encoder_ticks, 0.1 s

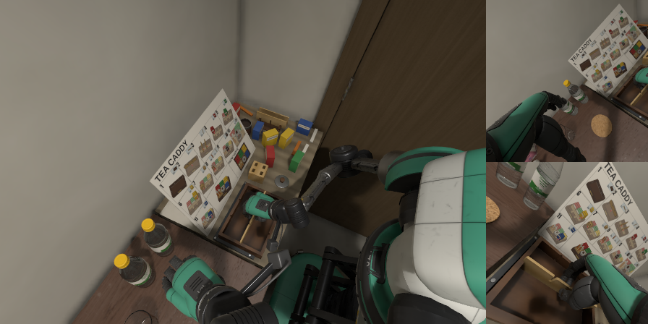R joints 43 33 -62 127 6 -103 65, 424 -73 50, 6 -14 -99, 100 -7 7, 10, tips 15 35 124, 24 59 126, 7 60 126, -10 43 57, -22 42 51. L joints 65 56 -22 129 72 -104 36, 429 205 311, 0 0 -100, -96 27 0, 96, tips 15 12 123, 21 -106 124, 4 -106 125, -13 -107 122, -28 -104 102. Torso joints 238. Base. Camera 346 254 848, 21 -53 -82, -90 -42 4
2534,2419,1340,3495,2115,873,2788,10,15,35,124,24,59,126,7,60,126,-10,43,57,-22,42,51,2784,2683,1794,3514,2869,862,2462,96,15,12,123,21,-106,124,4,-106,125,-13,-107,122,-28,-104,102,238,0,0,2048

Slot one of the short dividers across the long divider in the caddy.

2534,2419,1340,3495,2115,873,2788,13,15,33,124,24,62,126,7,61,126,-10,41,62,-22,40,55,2784,2683,1794,3514,2869,862,2462,96,15,12,123,21,-106,124,4,-106,125,-13,-107,122,-28,-104,102,238,0,0,2048
